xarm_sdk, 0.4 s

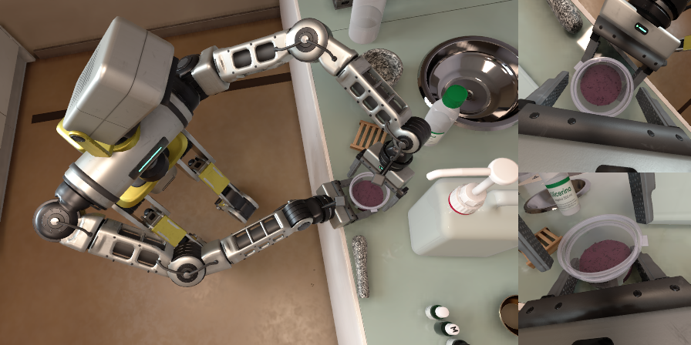R 530 289 22, 46 80 -39, 87 -50 0, 81. L 531 290 72, -8 -37 -93, -98 21 0, 110. Camera 586 -52 968, -32 22 -92, 77 62 -12
right.set_servo_cartesian([529.9, 288.5, 21.5, -179.5, -67.0, 59.5])
right.set_gripper_position(623)
left.set_servo_cartesian([531.0, 290.3, 72.0, 179.9, -22.1, -102.0])
left.set_gripper_position(850)

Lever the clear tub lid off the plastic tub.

right.set_servo_cartesian([530.0, 288.7, 21.4, -179.5, -67.0, 59.4])
right.set_gripper_position(536)
left.set_servo_cartesian([530.9, 290.5, 60.0, 179.9, -22.1, -102.1])
